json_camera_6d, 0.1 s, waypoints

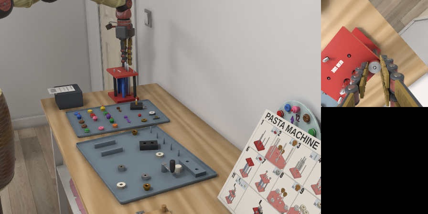R -168 -217 2125, 1 93 36, 34 -35 87, 22. Base. Camera 745, -1 -93 -37
{"arm": {"position": [-0.168, -0.217, 2.125], "rotation": [-0.941, -0.113, 0.319, 0.338, -0.347, 0.875], "gripper": 0.022}, "base": [0.000, 0.000, 0.000]}

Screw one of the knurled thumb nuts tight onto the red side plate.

{"arm": {"position": [-0.168, -0.218, 2.126], "rotation": [-0.355, -0.336, 0.873, 0.935, -0.141, 0.326], "gripper": 0.018}, "base": [0.000, 0.000, 0.000]}
